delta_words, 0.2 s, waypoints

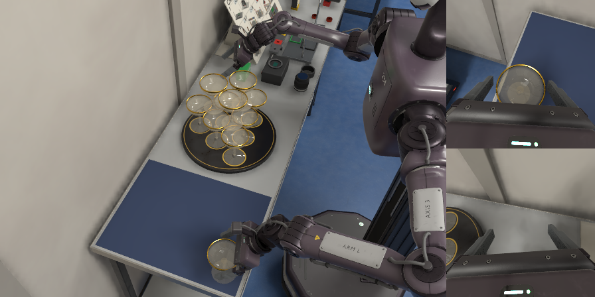R 12 1082 1337, -69 72 3, 4 0 100, 110. L 6 1070 528, -66 75 8, 12 0 99, 110. Camera 1178, 0 76 64, 100 -1 0

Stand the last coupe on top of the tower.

R right 0 L left 2 down 7 tipaway 0 close 28
